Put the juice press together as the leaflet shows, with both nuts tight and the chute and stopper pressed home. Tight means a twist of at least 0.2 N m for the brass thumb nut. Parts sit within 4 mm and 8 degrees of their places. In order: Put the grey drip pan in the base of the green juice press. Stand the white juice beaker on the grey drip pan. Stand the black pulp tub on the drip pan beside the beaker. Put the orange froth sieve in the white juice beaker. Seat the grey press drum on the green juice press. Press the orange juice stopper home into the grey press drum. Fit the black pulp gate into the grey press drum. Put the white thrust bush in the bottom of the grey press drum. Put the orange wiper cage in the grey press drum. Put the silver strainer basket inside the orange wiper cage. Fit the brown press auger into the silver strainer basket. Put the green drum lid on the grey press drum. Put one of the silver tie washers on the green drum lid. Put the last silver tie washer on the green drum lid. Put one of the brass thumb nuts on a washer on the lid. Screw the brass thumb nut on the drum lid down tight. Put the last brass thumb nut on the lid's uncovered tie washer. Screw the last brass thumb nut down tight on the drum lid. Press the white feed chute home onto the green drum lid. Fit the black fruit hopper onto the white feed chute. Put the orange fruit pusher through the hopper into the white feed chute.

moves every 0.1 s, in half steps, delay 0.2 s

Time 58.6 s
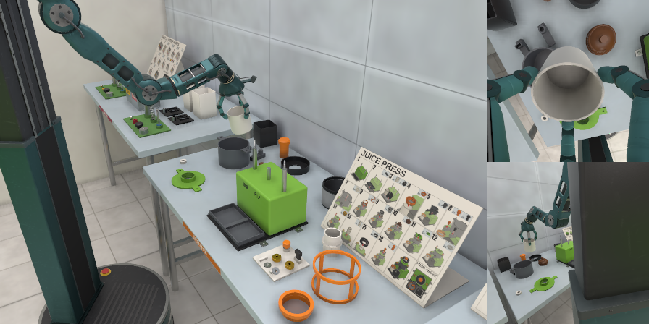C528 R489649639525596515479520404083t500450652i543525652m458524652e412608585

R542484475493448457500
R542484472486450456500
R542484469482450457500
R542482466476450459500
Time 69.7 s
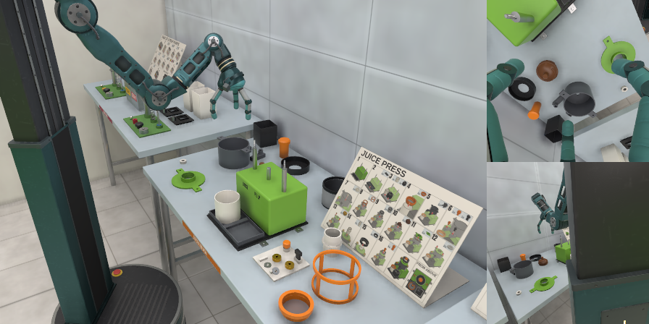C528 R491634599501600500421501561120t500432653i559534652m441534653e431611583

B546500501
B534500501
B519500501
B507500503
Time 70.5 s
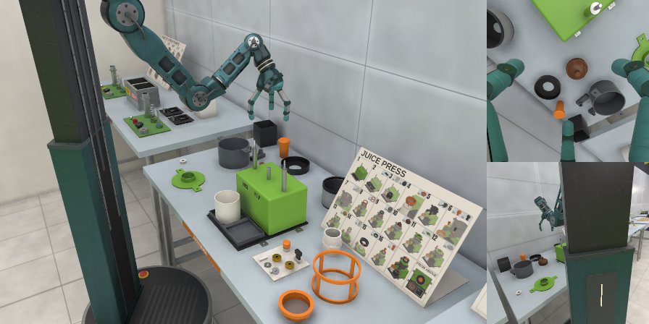C528 R515634600501600500419501559120t500432653i559534652m441534653e454611583

B531502559
B535502566
R495498503 B537503571
B539503574
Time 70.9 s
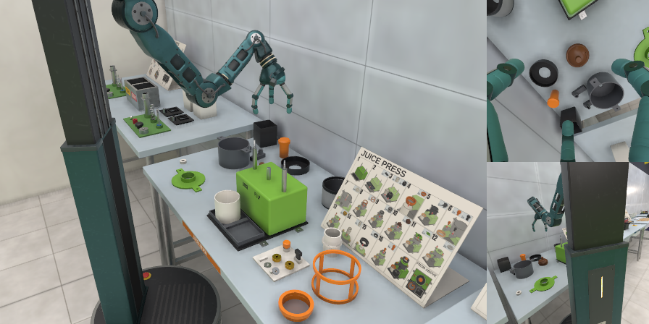C528 R521635620500600500411500546120t500432653i559534652m441534653e462611594

B539503574
R503502501 B538503571
B536502567
B532502559
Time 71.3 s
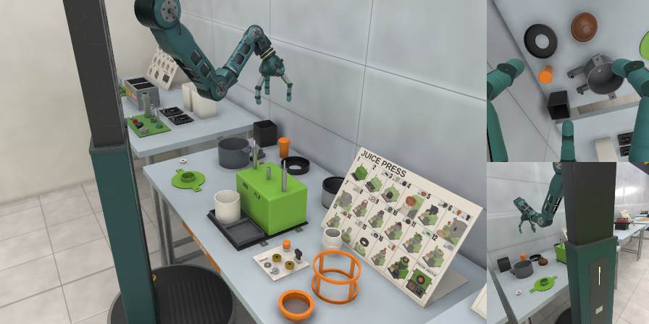C528 R520634648501600500403501525120t500432653i559534652m441534653e469611610

B527502551
B521501539
R497498496 B515501525
B507501513
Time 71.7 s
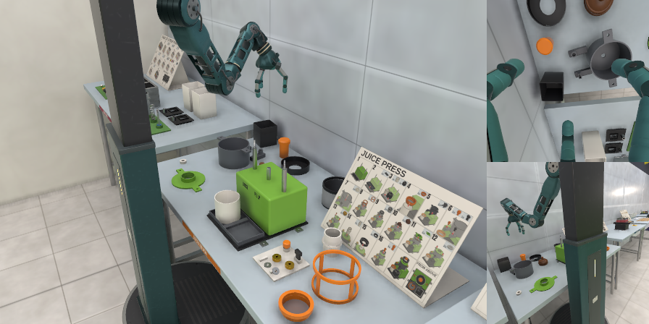C528 R516635670500600500400500507120t500432653i559534652m441534653e472611622

R501498496
hold
hold
hold
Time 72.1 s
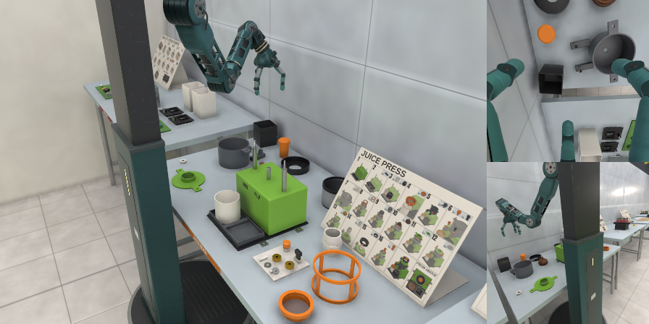C528 R515635674500600500400500504120t500432653i559534652m441534653e472611624

hold
hold
hold
hold
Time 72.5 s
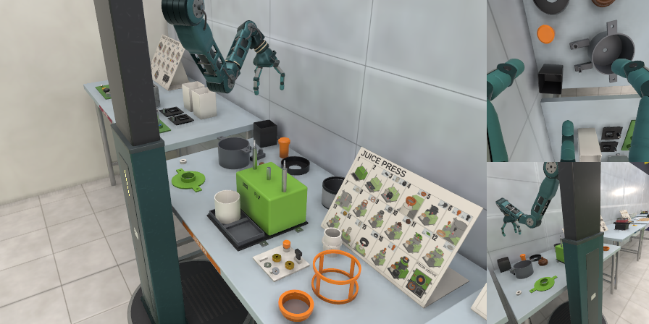C528 R515634674500600500400500504120t500432653i559534652m441534653e472611624

B500500500
R500506500e500506500
R500518500e500518500
R500528500e500528500
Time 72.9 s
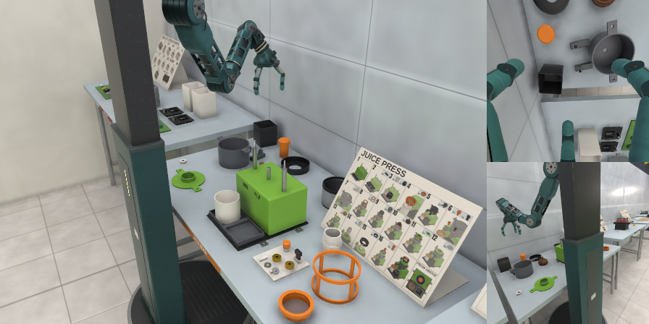C528 R515634673500600500400500504120t500432653i559534652m441534653e472612624

R500536500e500536500
R500546500e500542498
R500552500e498546496
R500550500e500544496
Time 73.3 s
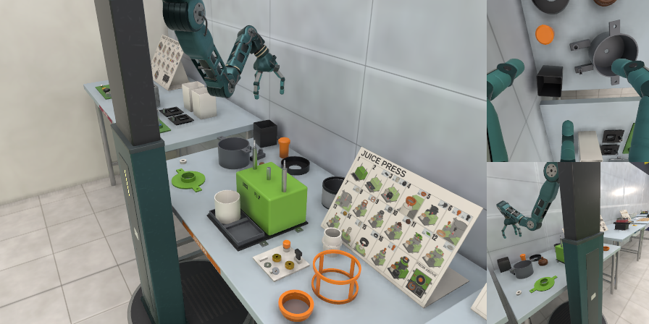C528 R515642674500600500400500504120t500432653i559534652m441534653e472619624

R500540500e500540500
R500538500e500540500
R500540500e500540500
R500540500e500540500
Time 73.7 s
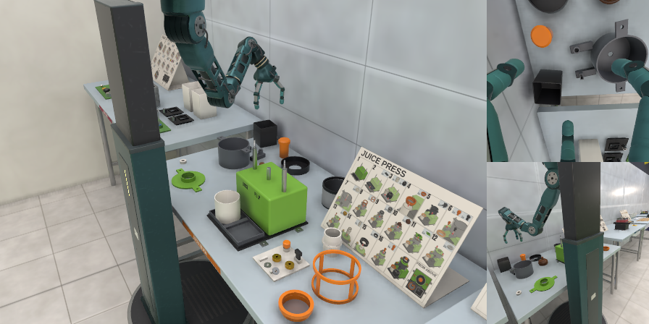C528 R515652674500600500400500504120t500432653i559534652m441534653e472629623

R500540500e500540500
R500538500e500540500
R500540500e500540500
R500538500e500540500
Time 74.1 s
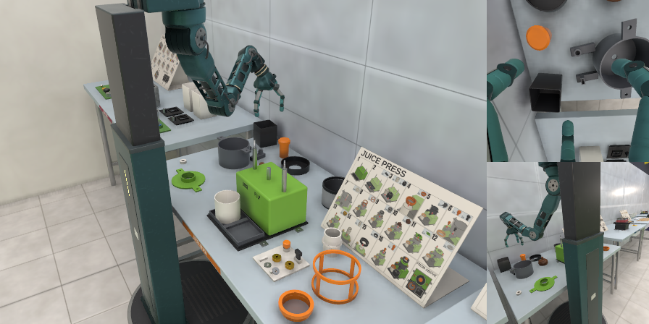C528 R515661674500600500400500504120t500432653i559534652m441534653e472637623

R500538500e500540500
R500538500e500540500
R500540500e500540500
R500540500e500540500
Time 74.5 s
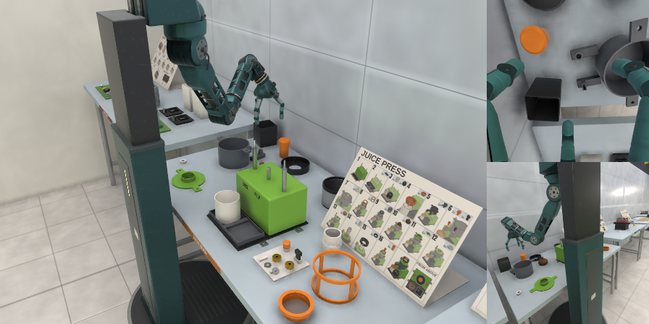C528 R515669674500600500400500504120t500432653i559534652m441534653e472646623

R500540498e500540500
R500538498e500540500
R500538500e500540500
R500532500e502538504
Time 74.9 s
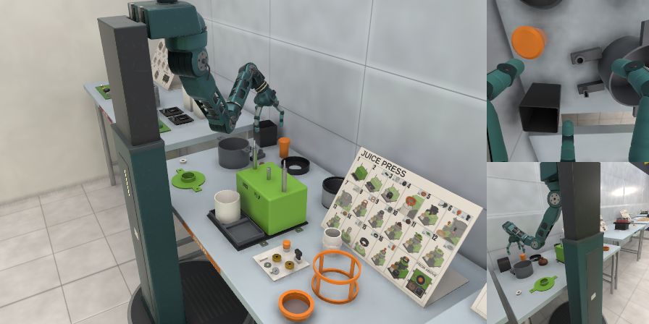C528 R515678673500600500400500504120t500432653i559534652m441534653e472655623

R500522500e503532506
R500512500
hold
hold
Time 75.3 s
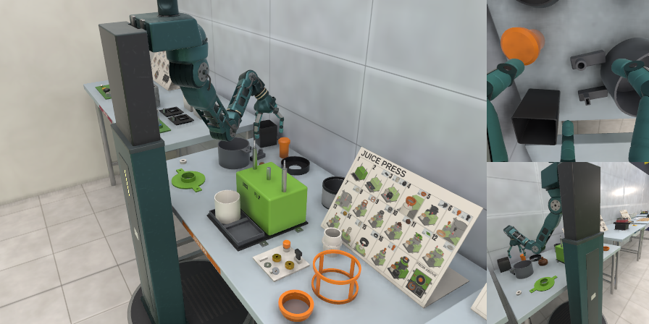C528 R515684673500600500400500504120t500432653i559534652m441534653e472661624

hold
hold
R501494508
R502486518
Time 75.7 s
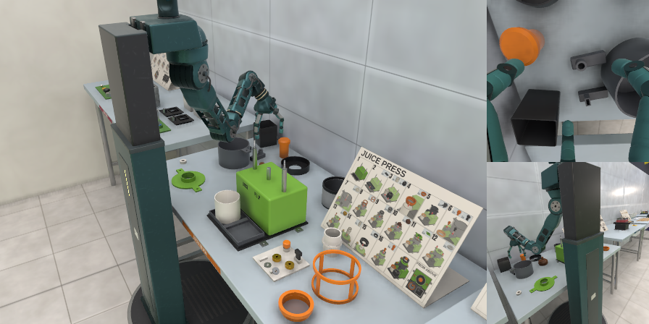C528 R515684673500600500400500504120t500432653i559534652m441534653e472661624

R503480544500504500500
R507484572500506500500
R506490594500506500500
R503498604500506500500
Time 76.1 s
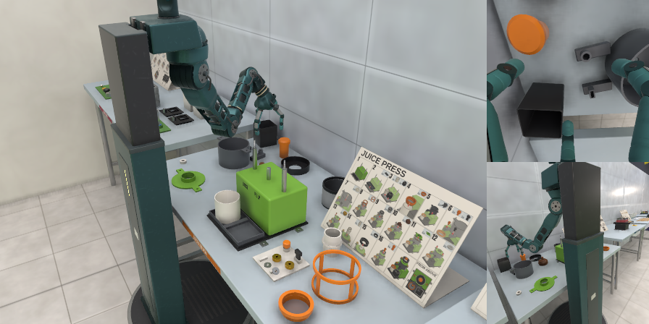C528 R516681683500600500400500507120t500432653i559534652m441534653e474655632

R501504605502506500500
R500510593502506500500
R498514565
R499514536502502500500
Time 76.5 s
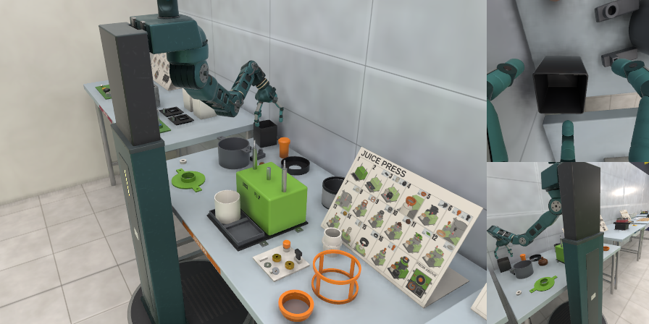C528 R516682704500600499401500511120t500432653i559534652m441534653e476638647

R500510516
hold
R500500500
hold
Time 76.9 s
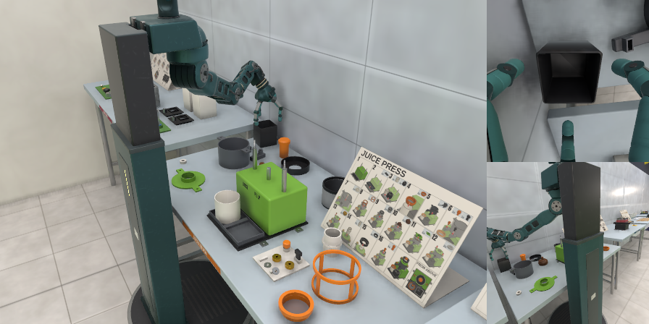C528 R516684709500600499401500512120t500432653i559534652m441534653e476633650

hold
R500506496
R499516494
R499528494
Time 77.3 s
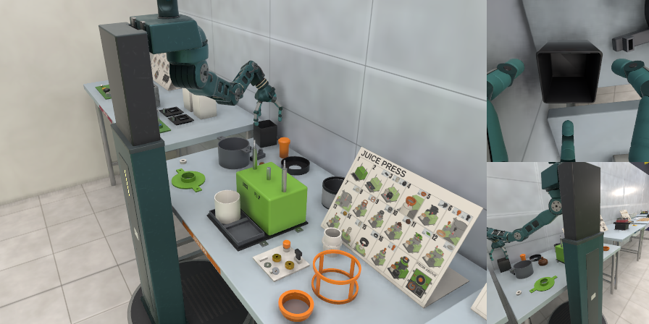C528 R516684709500600500401500512120t500432653i559534652m441534653e476633650

R500536496502498500500
R500532498
R500520500
R500510500
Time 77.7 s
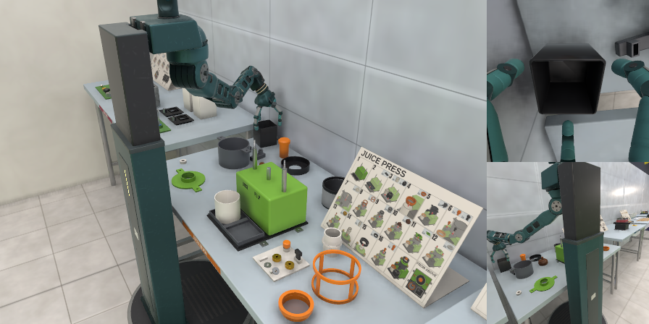C528 R516691708500600501401500511120t500432653i559534652m441534653e476636648

hold
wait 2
Rt500507500i495497500m505497500
Rt500513500i490494500m509495500
Ri489494500m510494500
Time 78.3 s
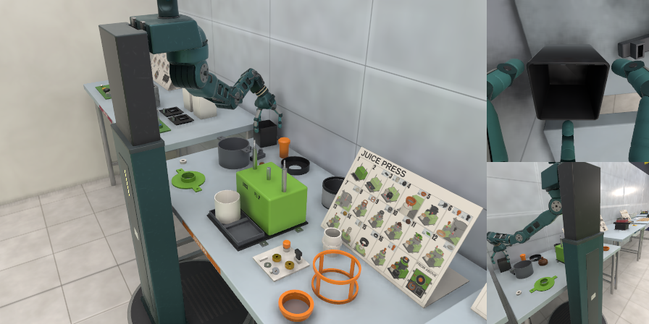C528 R516692708500600501401500511120t500432653i559534652m441534653e476636648

Ri489494500m510494500
Rt500497500i494497500m505497500
Rt500509500i480488499m517490499
Rt500522498i468481494m528484494
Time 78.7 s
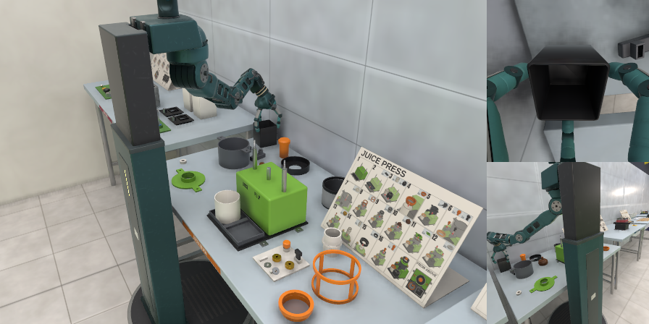C528 R516692708500600501401500511099t500441653i551530652m452528653e476636648

R500500500t500529497i466480492m531482492
Ri467480492
Ri467480492m528483492
Ri467480492m528483492
Ri467479492m528482492
Ri467479492m527482492
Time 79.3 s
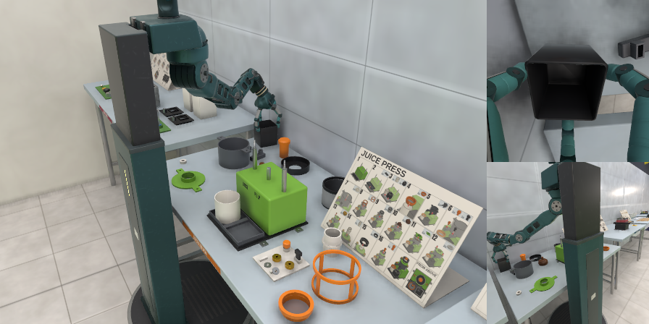C528 R516692708500600501401500511093t500441653i548528653m457525653e476636648

R500496500i467479492m527482492
R500490500i468479492m527482492
R500474500i468479492m527481493
R500450498502500500500i468478492m527481493
R497424492506498501500i468478492m527481492
R492406485508496503500i468478492m526481492
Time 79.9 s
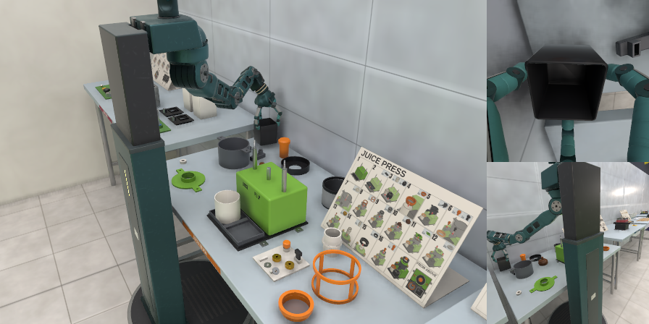C528 R516686708500600501401500511093t500441653i548528652m457525653e476636648

R489398477512490500500i468478492m526480492
R488396467518482496500i468477492m526480493
R492402453517478490500i468477492m526480493
R498408438516478482500i469477492m526479492
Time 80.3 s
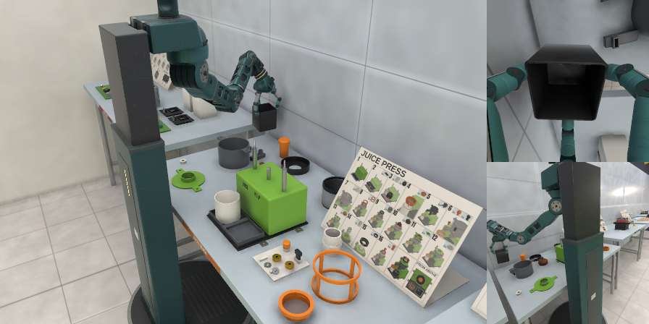C528 R514665704500599512400500503093t500441653i548528653m457525653e475641645

R501416427516480480500i469477492m526479492
R500426421514484480500i469476492m524480493
R499442430510488483500i469476491m518483494
R498462448506494487500i469475491m515484495
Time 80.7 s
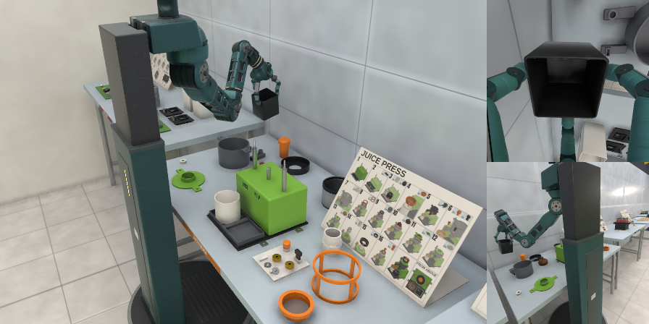C528 R514646689512596525402515490089t500441653i548528653m463521652e475648639

R498480470503496494500i470475491m515484495
Ri471475492m514484496
Ri471475492m514484496
Ri472475492m513484495
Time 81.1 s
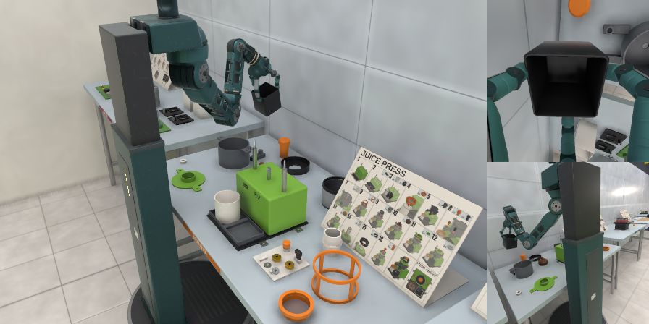C528 R513641682517594529403521487089t500441653i548528652m463522652e475650637

Ri472474492m513484495
Ri473474492m513485495 B498500501
Rt500528496i473474492m512485496 B493500502
R500498498500500498500i474474492m512485496 B485500505
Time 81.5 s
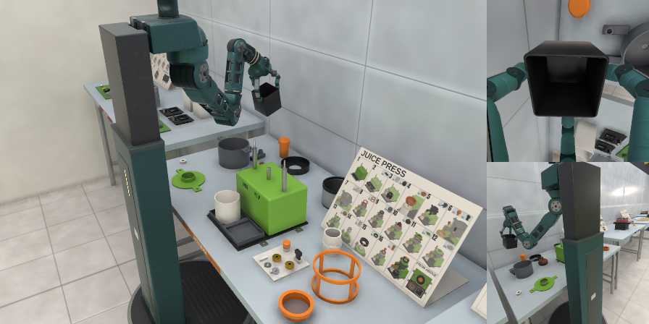C528 R513641682516594528403521486089t500441653i548528652m463522652e475650637

Ri474473492m512485496 B476500509
Rt500525497i474473492m511485496 B468500513
Rt500524498i475473493m510485497 B461499515
Ri475473493m510485497 B454499517
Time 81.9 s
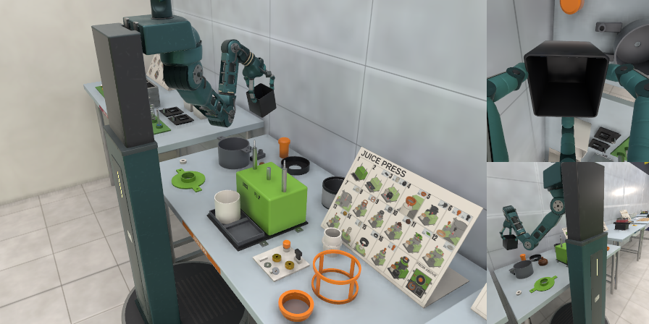C528 R503641679516594528404521484089t500441653i548528652m463522652e465650633

Rt500526497i475473493m509486497 B448499518
Rt500527497i476472493m509485497 B443499519
R496498498i476472493m509485497 B438499521
Rt500526497i476472492m509485497 B434499522
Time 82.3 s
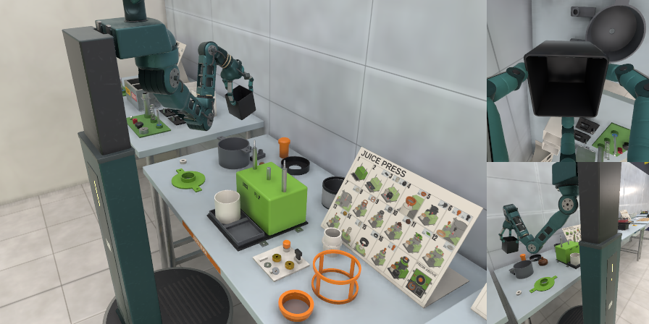C528 R478641671515594529405522479089t500441653i548528652m462522652e443650623

Ri476471492m508486497 B432498524
Ri476471492m508486497 B430498525
Rt500525497i477471492m507486497 B429498524
Ri477471492m507486497 B429498523
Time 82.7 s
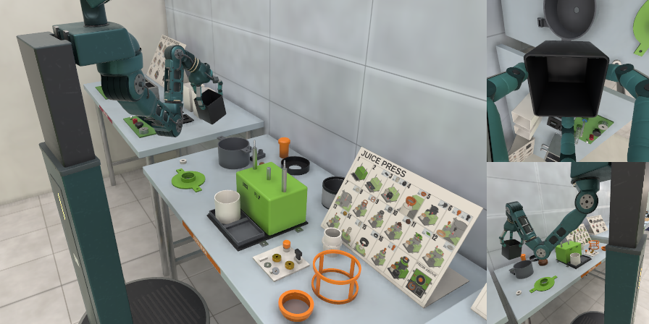C528 R445641658513594530406522472089t500441653i548528652m462522652e414650608

Ri477471493m506486498 B431498523
Ri477471493m506485497 B433499522
Ri477471493m506485497 B436499521
Ri477472493m505485497 B440499521
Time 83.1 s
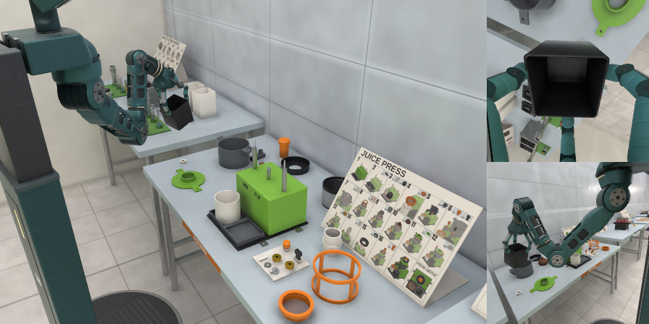C528 R413641642511594531409522466089t500441653i548528652m462522652e386650590

Rt501525497i477472493m505485497 B445499520
Rt501526497i477472493m505485498 B451499517
R504500501t501526497i477472493m505485498 B457499515
Rt501526497i476472493m505484498 B464499512
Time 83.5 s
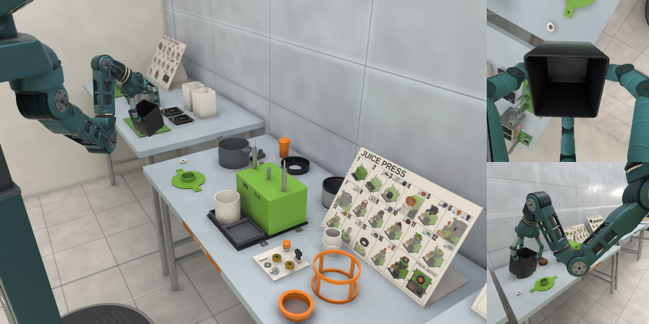C528 R388641628509594532411522460089t500441653i548528652m462522652e364650574

Rt501526497i476472493m505484498 B472499509
Rt501526497i476472493m505484498 B480500505
Rt501525497i476472493m504484498 B487500503
Rt501525497i476472493m504484498 B495500501
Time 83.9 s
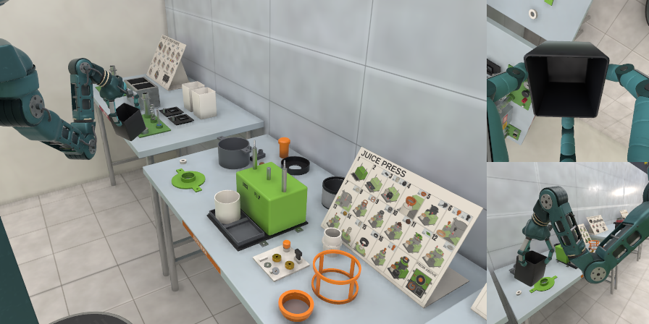C528 R375641620508594532412522458089t500441653i548528652m462522652e353650565

Rt501526497i476472493m504483498 B500500496
Rt501526497i476472493m504483498 B501500488
Rt501526497i476472493m503483498 B500500479
Rt501526497i476472493m503483498 B500500470
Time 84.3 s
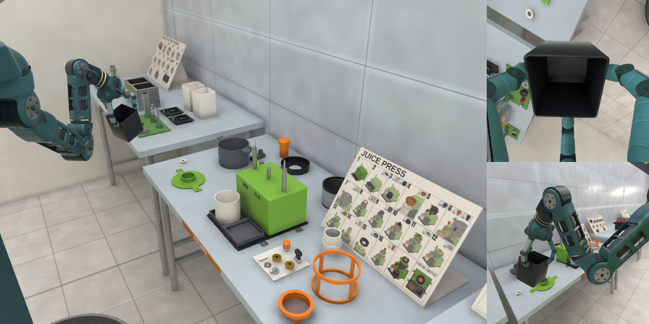C528 R377641619508594532412522459089t500441653i548528652m462522652e353650564

R501496496t501525497i476472493m503483498 B500500462
R502498498t501526497i476472493m503483498 B500500454
Rt501526497i476472493m502482498 B500500447
Rt501526497i476472493m502482498 B500500441
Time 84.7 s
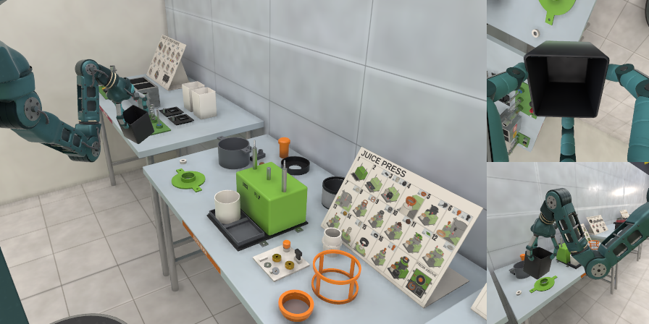C528 R391641613512594531408522469089t500441653i548528652m462522652e362650562

Rt501526497i476473493m502482498 B500500435
R500498498500502500500t501526497i476473493m502482498 B500500430
Rt501526497i475473493m502482498 B500500426
Rt501526497i475473493m501482498 B500500423
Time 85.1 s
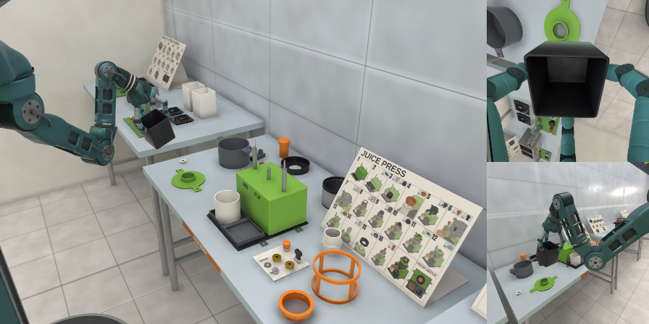C528 R414641599518594528403522488089t500441653i548528652m462522652e375650555

R502500498t501526497i475473493m501482498 B500500420
Rt501526497i475473493m501482498 B500500418
Rt501526497i475473493m501482498 B500500417
Rt501526497i475472493m501482498 B500500417
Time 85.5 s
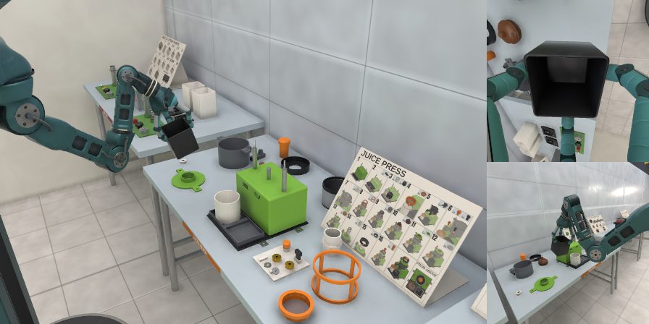C528 R439641576524594523403522511089t500441653i548528652m462522652e390650543

Rt501526497i475472493m501482498 B500500419
Rt501526497i474472493m501482498 B500500421
Rt501526497i474472493m501482498 B500500424
Rt501526497i474472493m501482498 B500499427
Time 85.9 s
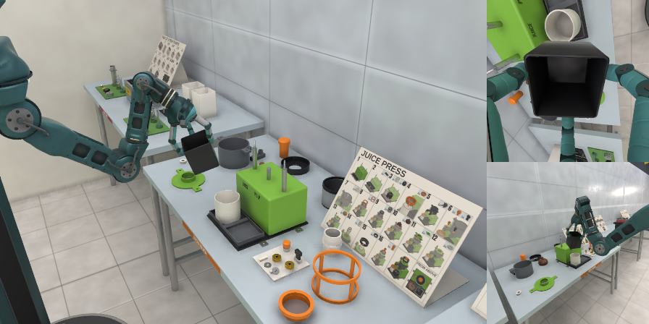C528 R457641548528594516409522535089t500441653i548528652m462522652e402650527

R498498501t501526497i474472492m501482498 B500499432
Rt501526497i474472492m501482498 B500499438
Rt501526497i474472492m501482498 B499499444
Rt501526497i474472492m500482498 B499499450
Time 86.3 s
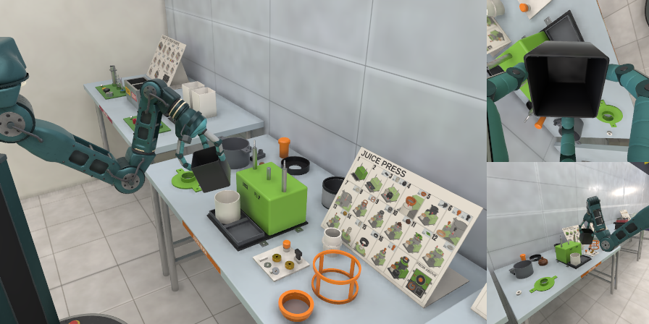C528 R467641521531594510418522553089t500441653i548528652m462522652e409650512

Rt501526497i474472492m500482498 B500499457
R499500502t501526497i474472492m500482498 B500499465
Rt501526497i473472492m500482498 B500499474
Rt501526497i473472492m500482498 B500499482
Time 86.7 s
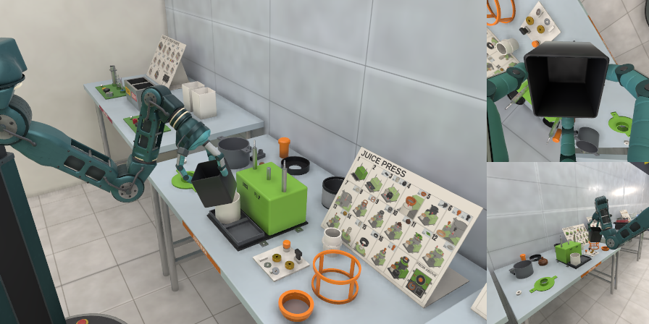C528 R470641503532594506426522563089t500441653i548528652m462522651e411650502

R499498502t501526497i473472492m500482499 B500499490
Rt501527497i473472492m500482499
Rt501527497i473472492m500481499
Rt502526497i472472492m500481499
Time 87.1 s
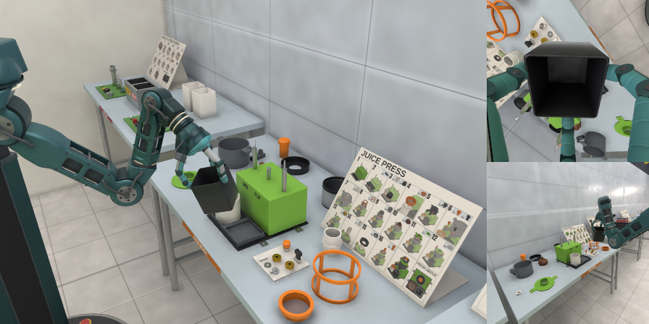C528 R471641498533594505428522566089t500441653i548528652m462522651e412650499

Rt502526497i472472492m500481498
Rt502526497i473472492m500481498
Rt502526497i473472492m500482498
R500500500500498500500t502526497i473472492m500482498
Rt502526497i473472492m500482499
R500498500t502526497i473472492m500482499
Rt502526497i473472492m500482499
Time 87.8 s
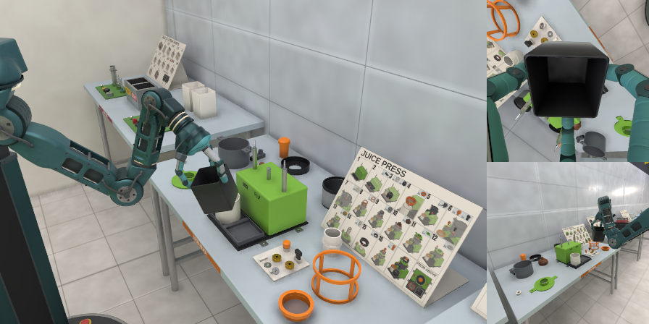C528 R471641498532594505428522565089t500441653i548528652m462522651e412650499

R500504500t502526497i473472492m500482498 B500500500
R500518500t502526497i473472492m500482498e500518500
R498532499t502526497i473472492m500482498e502534501
R500544500t502526497i473472492m500482499e500544500
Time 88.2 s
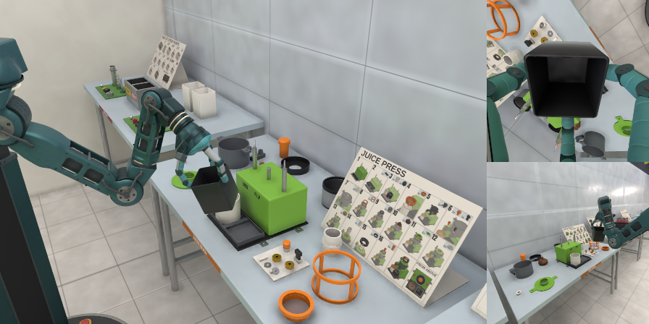C528 R471642498532594505428522565089t500441653i548528652m462522652e411651499

R500552500t502526497i473472492m500482499e494548498
R500550500t502526497i473472492m500482499e494546498
R500540500t502526497i473472492m500482499e500540500
R498538499t502526497i473472492m500482498e502540501
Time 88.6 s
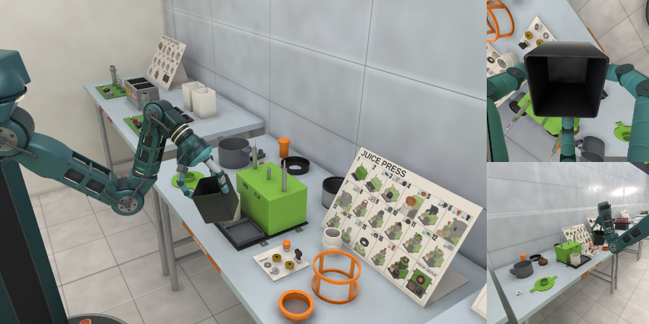C528 R471652498532595505428521565089t500441653i548528652m462522652e410662498

R498536499t502526497i473472492m500482498e503538502
R500526500t502526497i473472492m500482498e508530503
R500510500t502526497i473472492m500482499e508514503
Rt502526497i473472492m500482499
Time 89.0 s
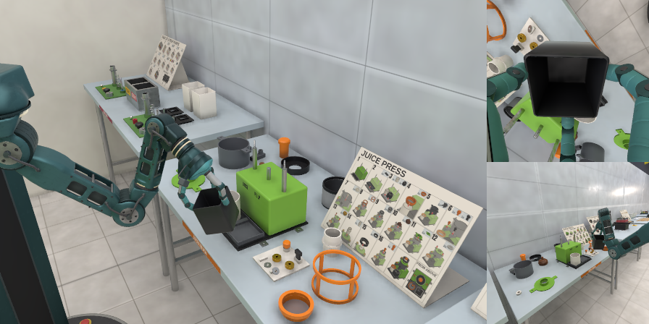C528 R471661498532595505428522565089t500441653i548528652m462522651e411670499

Rt502526497i473472492m500482499
Rt502526497i473472492m500482498
Rt502526497i473472492m500482498
R504498500t502526497i473472492m500482498
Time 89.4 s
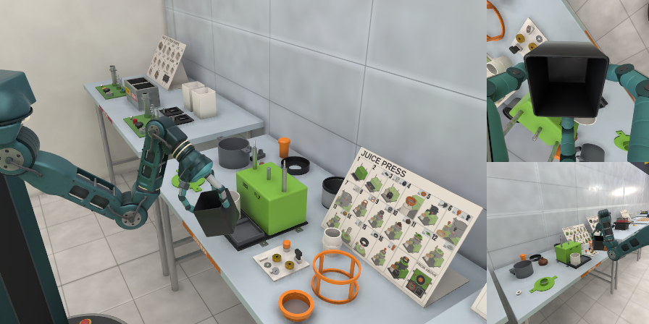C528 R471661498532594505428522565089t500441653i548528652m462522652e412670499

R517492504t502526497i473472492m500482499
R534482506t502526497i473472492m500482499
R563466510t502526497i473472492m500482499
R587454513t502526497i473472492m500482498
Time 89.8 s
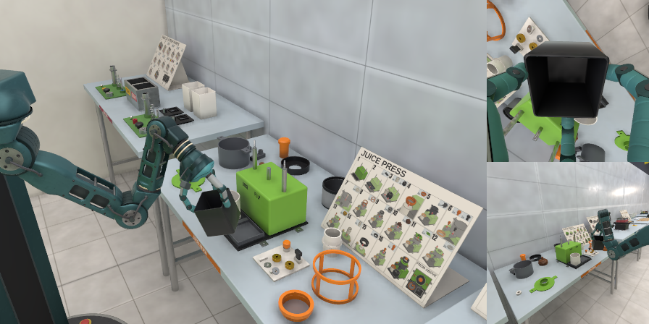C528 R473660499532595505427521565089t500441653i548528652m462522652e414667499

R598450513t502526497i473472492m500482498
R603450514t502526497i473472492m500482498
R600462515t502526497i473472492m500482499
R591476514t502526497i473472492m500482499
